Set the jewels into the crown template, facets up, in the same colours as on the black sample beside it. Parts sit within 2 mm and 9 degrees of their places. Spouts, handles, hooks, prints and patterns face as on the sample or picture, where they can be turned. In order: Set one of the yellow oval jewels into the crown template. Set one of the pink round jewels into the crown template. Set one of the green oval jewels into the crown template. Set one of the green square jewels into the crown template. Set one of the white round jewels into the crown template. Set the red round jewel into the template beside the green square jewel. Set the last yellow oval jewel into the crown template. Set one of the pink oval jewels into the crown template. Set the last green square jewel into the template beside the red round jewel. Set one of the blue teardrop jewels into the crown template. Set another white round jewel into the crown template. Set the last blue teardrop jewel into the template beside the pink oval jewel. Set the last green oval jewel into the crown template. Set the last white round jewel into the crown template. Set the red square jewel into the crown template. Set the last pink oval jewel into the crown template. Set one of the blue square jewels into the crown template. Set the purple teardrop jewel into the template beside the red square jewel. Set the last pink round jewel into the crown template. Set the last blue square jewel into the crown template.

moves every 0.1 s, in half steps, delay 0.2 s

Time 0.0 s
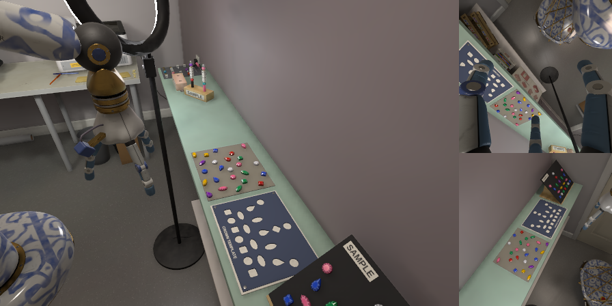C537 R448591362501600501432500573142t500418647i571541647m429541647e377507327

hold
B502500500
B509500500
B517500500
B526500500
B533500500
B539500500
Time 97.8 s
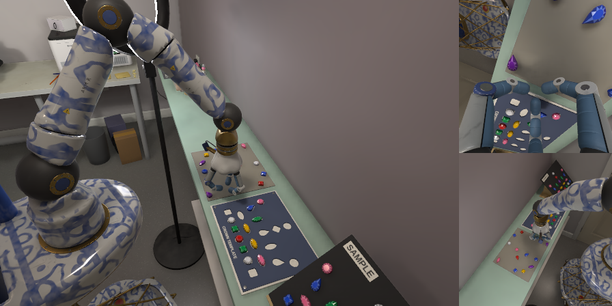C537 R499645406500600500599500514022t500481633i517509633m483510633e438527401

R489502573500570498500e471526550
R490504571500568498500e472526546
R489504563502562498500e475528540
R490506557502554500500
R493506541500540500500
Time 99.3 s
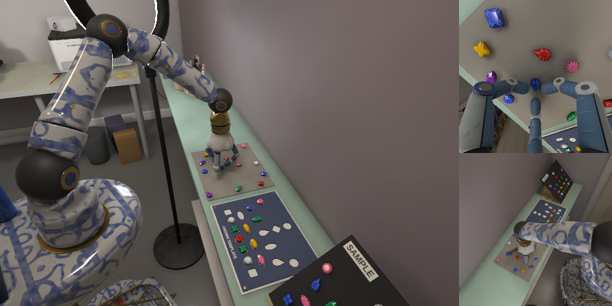C537 R494650433500600500573500432023t500480633i517509633m483510633e429539419

R500510500
hold
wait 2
Rt500505500i495498500m504497500
hold
Rt500505500i495498500m504497500
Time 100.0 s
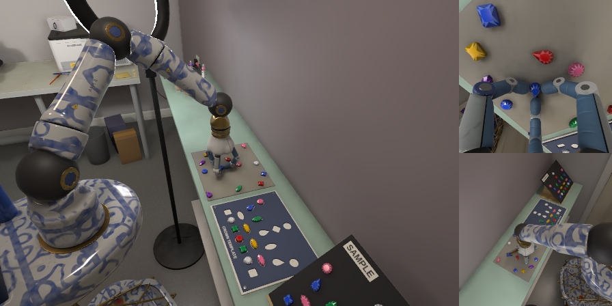C537 R494652433500600500573499432022t500480633i517509633m484510633e430540420

Rt500501499i498498498m502499498
Rt500502497i496497496m504498496
hold
Rm502499499
Ri498497498
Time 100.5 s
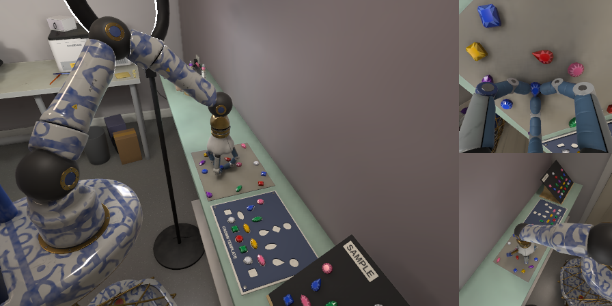C537 R494652433501600500573499432018t500482633i514509633m486508632e430540420

R500494500
R498484500
R504476490500494500500t500502499i499497499m500499500
R511476473500486502500
R523478451500474502500
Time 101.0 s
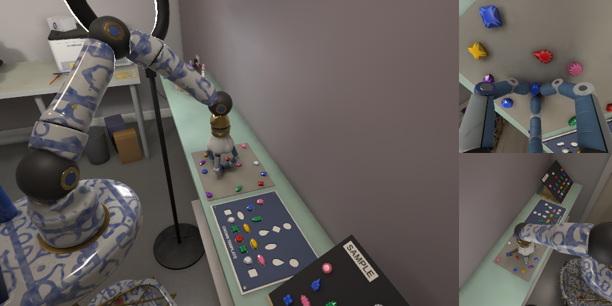C537 R494650433500600500573500432018t500482633i514509632m486508632e429539419

R530482430500462500500
R537486417502452500500
R540490407500446502500
R543492402500444500500
R544494400500442500500t500503498i499496498m501500499e547488451
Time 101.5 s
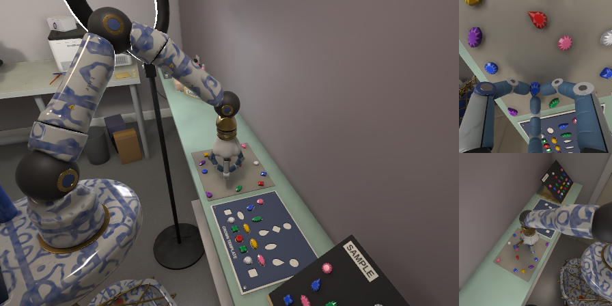C537 R501645416500600501591500459018t500482633i514509633m486508632e438532408

R544496400500442500500
R543498402500442500500i498496498
R543500402500442500500
R544500400498442500500
R546500400498442500500
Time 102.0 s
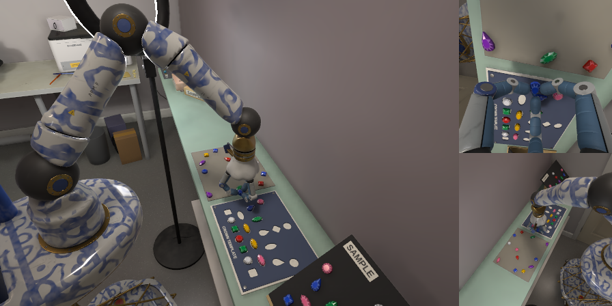C537 R514644387500600501599500516018t500482632i515508633m486508632e451530393

R543500402500444500500
R544500400500444500500
R544502400500442500500e542518444
R543502406500444500500
R539502415500450500500
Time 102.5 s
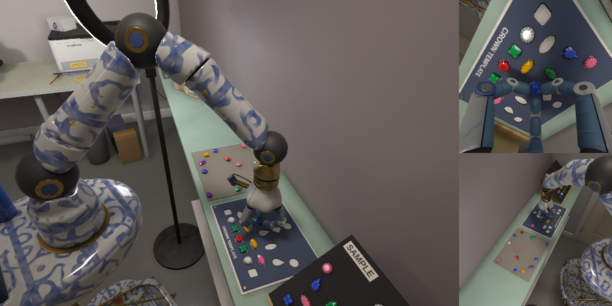C537 R525644363500600500581500559018t500482632i515508633m486508632e463533377

R530502432500460500500
R520502453500472500500m500499500
R513502474500484498500
R504500489498494498500i497497498
Rm500500501
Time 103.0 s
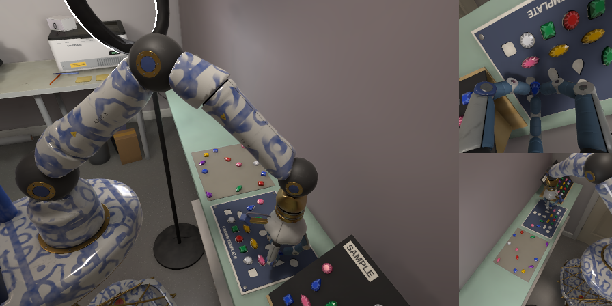C537 R533645345499600501553500585018t500482632i515508633m486508632e470537366

R500500500
Rm501500500
R500504500500496500500m502499498
R500514502500486500500i498497498m501500499
R500522502500484500500
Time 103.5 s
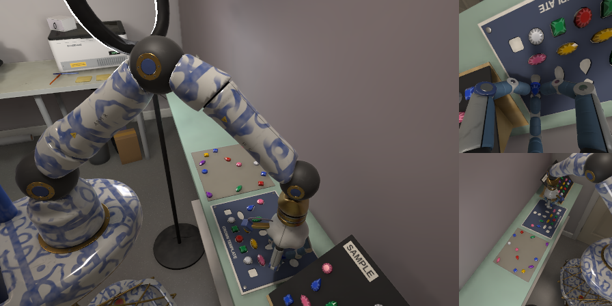C537 R534645344500600500552500585018t500482632i515508633m486508633e470537366

R500522502500486500500
R500518502500492500500
R500514502
R500510500
R500506500
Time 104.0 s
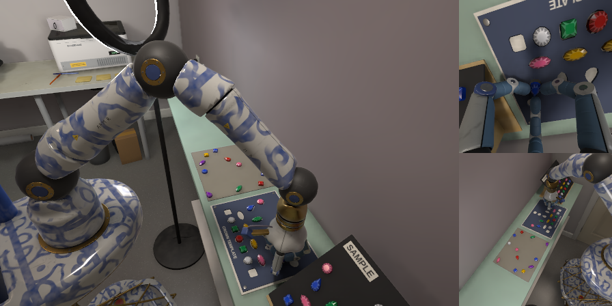C537 R534650345500600500543500590018t500482632i515508633m486508632e472539365

hold
R500502500
hold
hold
Rt500501499i499499499
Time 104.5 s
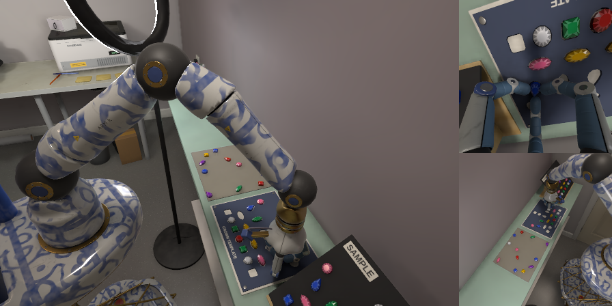C537 R534651345500600500543500590018t500482632i515508632m486508632e472539365

Rt500501500i500500501
R500496500t500499500i501501500m499501500
R500484500t500498500i502501500m498501500
R496476510500496500500
R490476525500492500500t500499500m498501500
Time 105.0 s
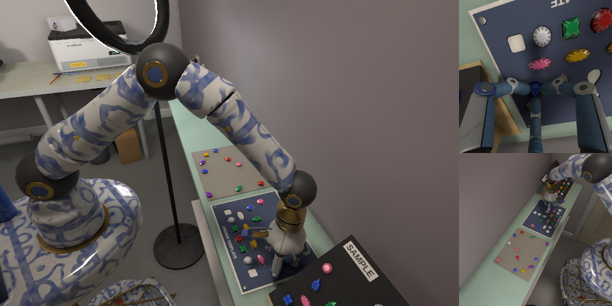C537 R534650345500600500543500590019t500482632i515509632m486508632e471539365

R484482546500490500500
R477486563500486500500
R472488578500480500500
R469490588500478500500
R466494594500478502500
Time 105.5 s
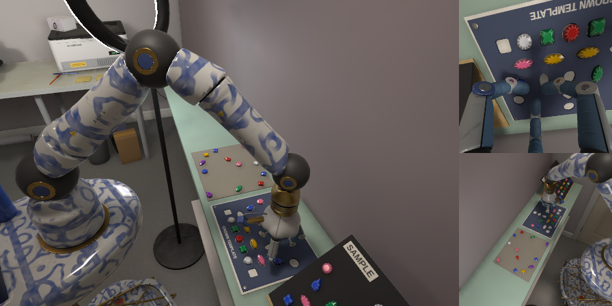C537 R530645356501600500534500594023t500480632i517509632m484510632e465533371

R465494596502478502500e471486542
R465496596502478500500
R468500594500478500500
R468502594500476500500
R468502594500476502500
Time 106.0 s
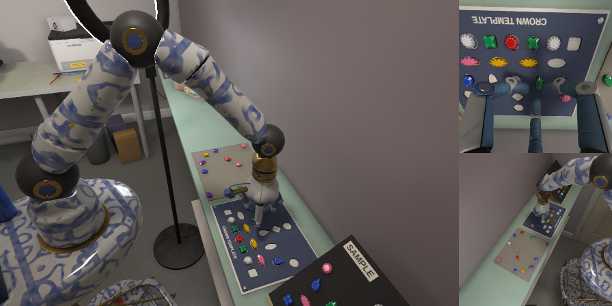C537 R520644381500600500514500599023t500480632i517509632m484510632e457529381

R468504590500478502500
R472506580500482500500
R477506565502486500500
R482506546502488500500
R491504527
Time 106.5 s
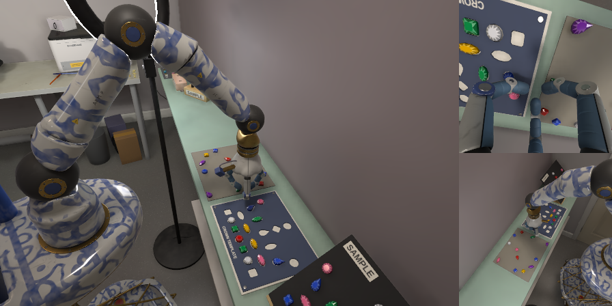C537 R512645404500600499495501600023t500480632i517509632m484510632e453529389

R496502511
hold
hold
hold
R500508500
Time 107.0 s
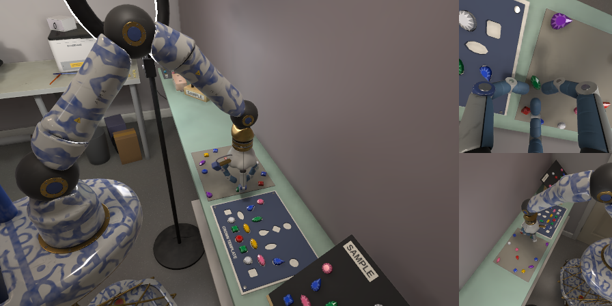C537 R510646409500600500491500600023t500480632i517509632m484510632e452529390

R500518500
R500522500
R500520498
R500514498
R500510500
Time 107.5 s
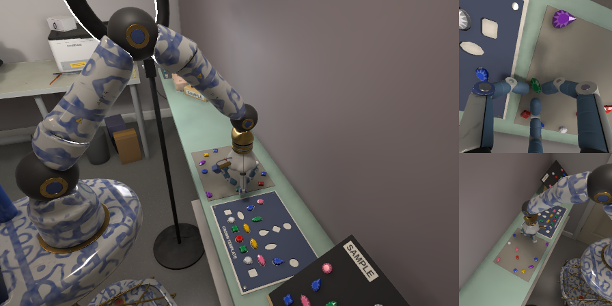C537 R510650409500600500491500600023t500480632i517509632m484510632e454531391

hold
hold
hold
Rt500505500i496498500m504498500
hold
Rt500505500i496498500
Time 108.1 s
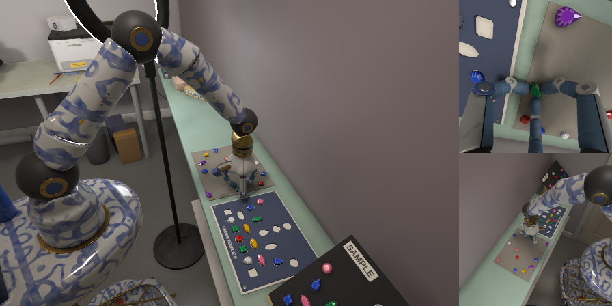C537 R510651409500600500491500600022t500480632i517509632m484510632e455532391

Rt500501500i498499500
Rt500501499i497498498m502498498
Rt500502498i495497497m504497497
Rt500501498i497498497m503498498
Ri497498498m503500499
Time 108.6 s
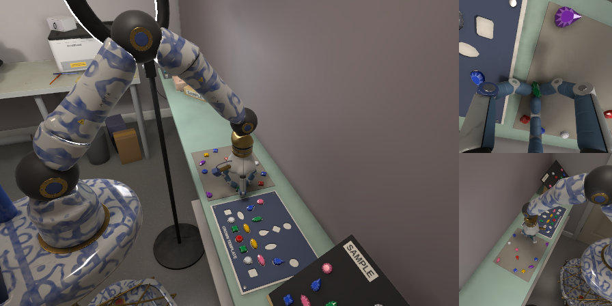C537 R510651409500600500491500600016t500484633i514508633m486508632e455532391

R500494500
R500484500t500502499
R504476490500502500500
R510474475500508500500
R516476454500518500500
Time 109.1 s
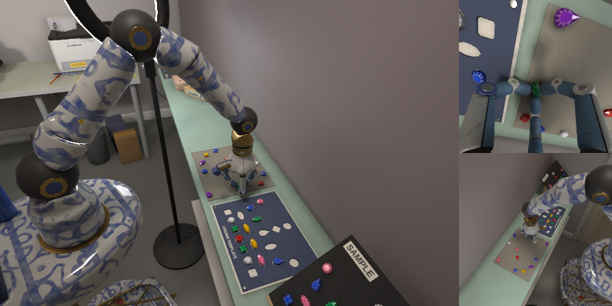C537 R510649409500600500491500600016t500484632i514508633m487508632e454530390

R523482435500524500500
R528486422500528500500e510496477
R531490412500534500500
R532494408500536500500
R534496406498534500500
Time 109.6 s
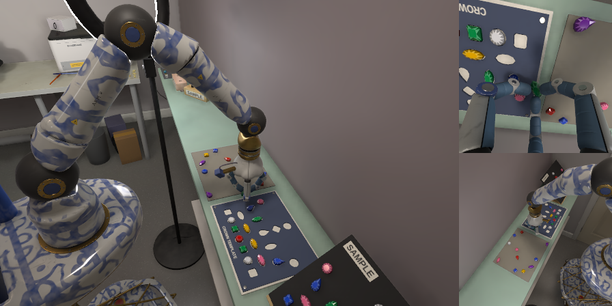C537 R516644393500600500511500599016t500484632i514508633m487508632e455529384

R535498404498534500500
R534500406500536500500
R532502410500534500500
R528502420498530500500
R523502437498524500500
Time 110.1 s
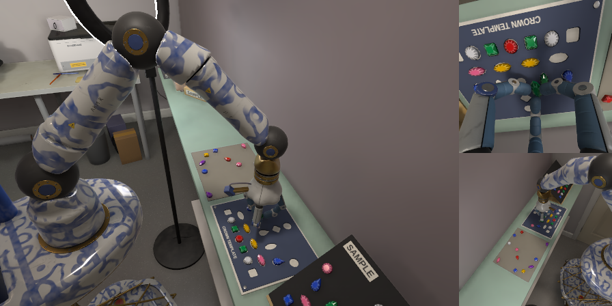C537 R525644368500600500542500591016t500484632i514508633m487508632e463531375

R518502454500518498500
R509504473500510500500
R504502489
hold
hold
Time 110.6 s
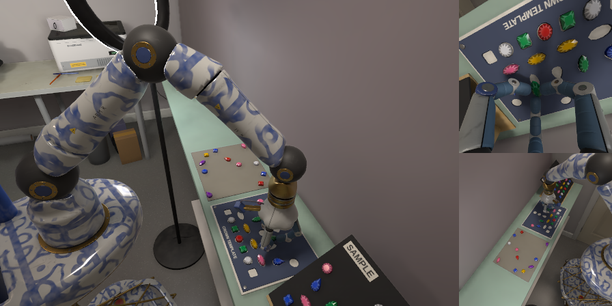C537 R530645355499600500557500582016t500484632i514508633m487508632e466534371

hold
R500510500
R500520500500498498500
R500524500
R500522500
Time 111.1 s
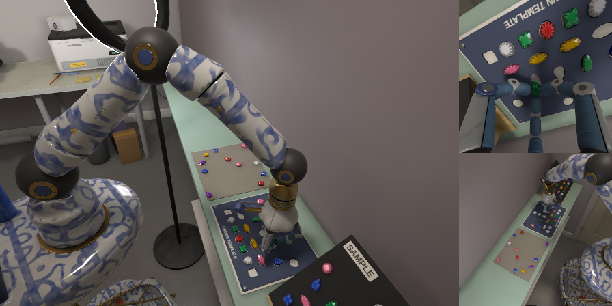C537 R530647355500600500556500583016t500484632i514508633m487508632e467535371

R500516500e509512508
R500512500
R500508502
R500506500
hold
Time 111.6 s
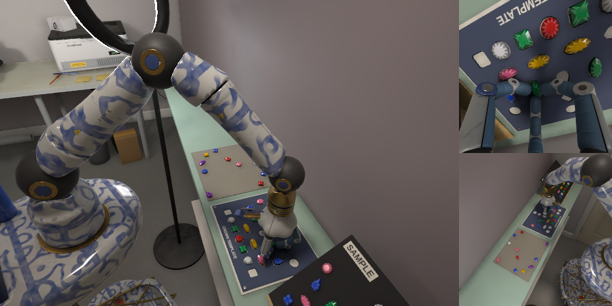C537 R530651355500600500556500583016t500484632i514508633m487508632e469537372

hold
Rt500501499i498499499m501499499
Rt500501500i499500500m500500501
Rt500499500i501501500m499501500
Rt500498500i502501500m498501500
Rt500497500m497502500
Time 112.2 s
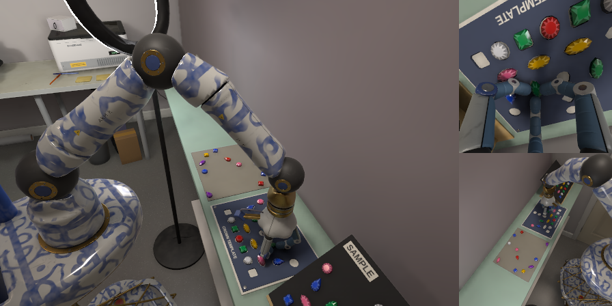C537 R530651355500600500556500583016t500483632i514508632m487508632e469537372

hold
Ri502501501
hold
R500494500t500499501i502501501
R500484500
R498478510
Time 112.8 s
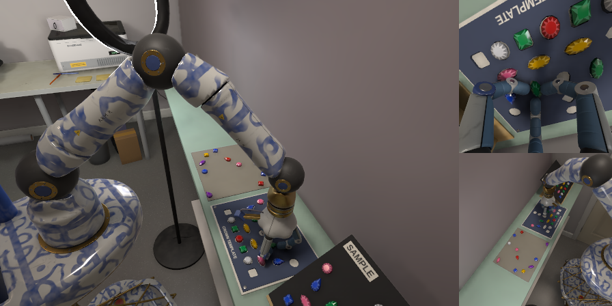C537 R530651355500600500556500583021t500481632i516509632m484509632e469537372

R499478528500504500500
R499482553500508502500
R497486575500510502500
R496490593500512500500
R495490603500514500500
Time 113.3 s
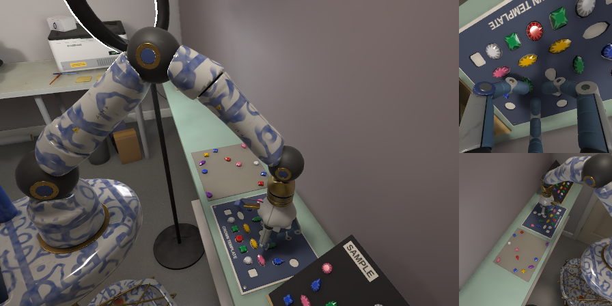C537 R530646363500600500559500581023t500480633i517509633m484509632e465535377

R494492607500516500500
R496496609500516500500
R496498609500514498500
R496498609500514498500m499500501
R496500609500516500500
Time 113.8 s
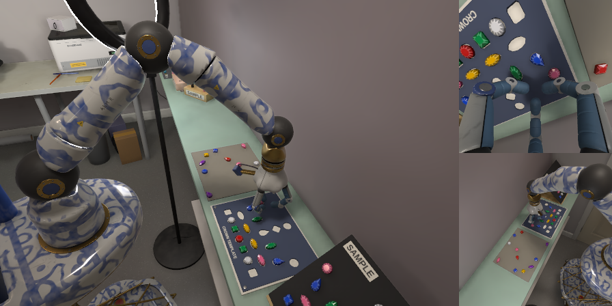C537 R528644391500600500569501572023t500480633i517509633m484509632e460537391

R495502611502516500500
R495502611502514500500e487532553
R496502609500514500500
R497504603500514498500
R496506593502514498500
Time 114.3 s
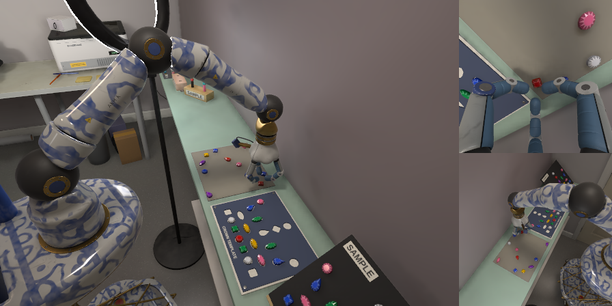C537 R527644420499600500579501562023t500480633i517509633m483509633e457545405

R497506575502510500500
R497506554500506500500
R499504532500504500500
R500502512
hold
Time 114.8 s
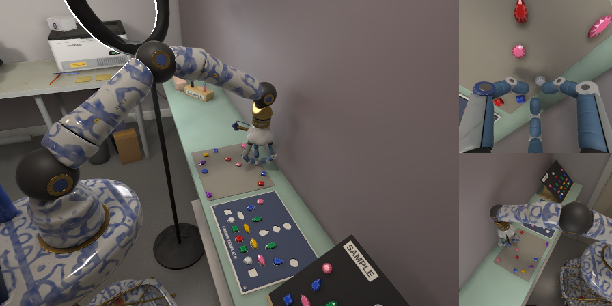C537 R526646440500600499584501554023t500480633i517509633m483509633e457552412

hold
hold
R500508498
R500518498
R500522500
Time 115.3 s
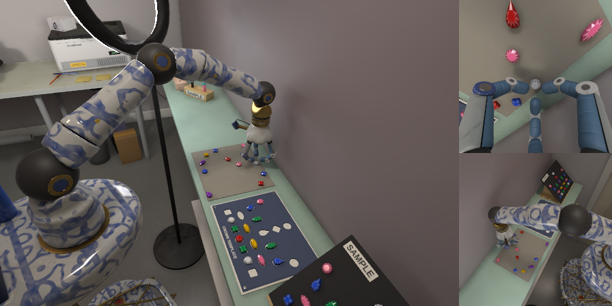C537 R526647441500600500585500553023t500480633i517509633m483509633e457553412

R500520500
R500514500
R500510500
hold
hold
